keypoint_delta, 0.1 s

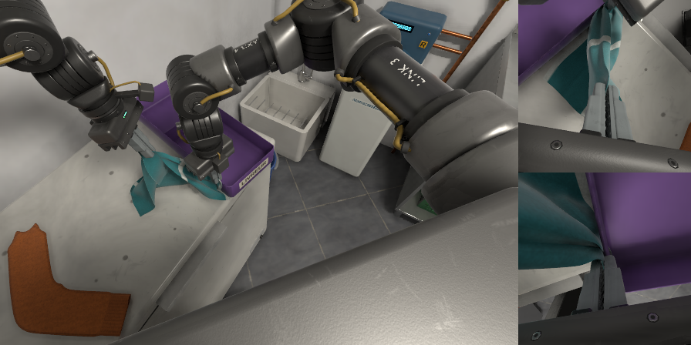R -113 565 349, 0 100 0, 65 0 76, 2. L -247 445 345, 24 97 -1, -6 0 -100, 2. Base. Camera 1492, 0 84 54, 100 0 0

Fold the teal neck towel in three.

R500506501505500502499500495 L500493503500500505500500496 B500500500
